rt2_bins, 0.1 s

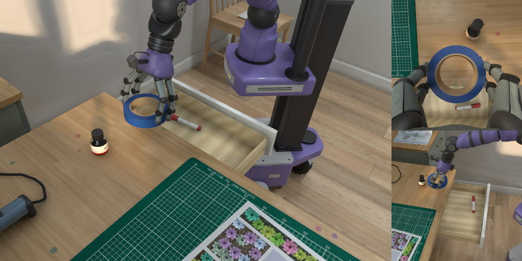R 486 492 846, 24 24 -94, 71 -71 0, 98, tips 19 -58 148, 18 56 148, -18 57 148, -18 -58 148. Camera 465 1176 1373, -12 -74 -66, -99 11 6

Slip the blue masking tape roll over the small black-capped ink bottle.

0 147 135 128 129 127 128 87 128 128 128 128 128 128 128 128 128 128 128 128
